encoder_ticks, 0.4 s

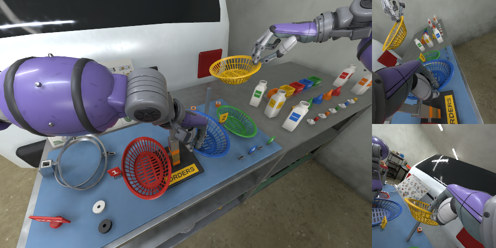R joints 109 68 -58 73 131 -68 -49, 578 -324 1114, 22 43 -88, 55 69 47, 0, tips 12 41 123, 26 50 124, 5 55 125, -11 43 55. L joints 123 25 -95 117 71 -57 44, 422 -86 946, -7 0 -100, -56 83 4, 3, tips 15 -38 124, 23 -55 124, 6 -57 125, -10 -40 63. Torso joints 388. Base. Head -11 44. Camera 181 -16 1272, 71 -14 -69, -19 -98 0
3288,2816,1391,2883,3535,1269,1493,0,12,41,123,26,50,124,5,55,125,-11,43,55,3450,2327,968,3374,2852,1404,2548,3,15,-38,124,23,-55,124,6,-57,125,-10,-40,63,388,0,0,2048,1921,2544

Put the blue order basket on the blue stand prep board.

3288,2816,1392,2883,3535,1270,1493,0,19,66,111,20,38,118,5,39,116,-10,43,56,3418,2394,987,3460,2725,1450,2618,0,17,-58,116,22,-48,122,5,-45,120,-10,-40,58,388,0,0,2048,1920,2544
